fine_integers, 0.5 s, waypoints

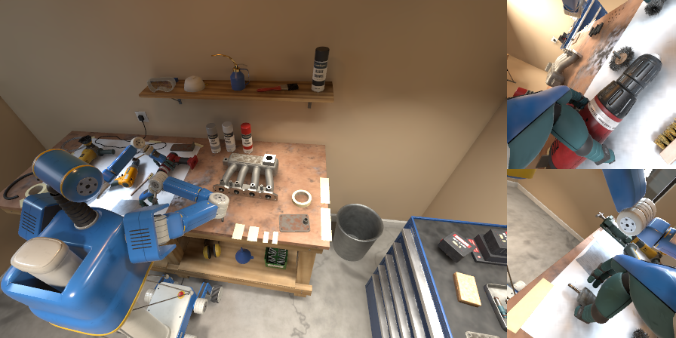R 366 54 15, -8 0 -100, -3 100 0, 50, tips 15 15 124, 21 79 125, 4 79 125. L 671 108 22, 21 -3 -98, 13 99 0, 86, tips 15 3 124, 21 -97 125, 4 -97 125. Base. Camera -309 -722 1064, 69 18 -70, 19 -98 -7
36602,5353,1532,455,-30636,13,4963,1533,1458,12431,2112,7943,12534,415,7899,12536,67076,10834,2190,1902,29223,-192,8567,1529,341,12417,2111,-9748,12520,418,-9705,12526,0,0,0

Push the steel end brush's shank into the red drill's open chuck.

36639,5109,1150,317,-30636,9,3843,1533,2058,12431,2112,7443,12535,415,7399,12536,67040,10810,2125,1892,29217,-181,7357,1529,-259,12417,2111,-9148,12520,418,-9205,12526,-3,10,0
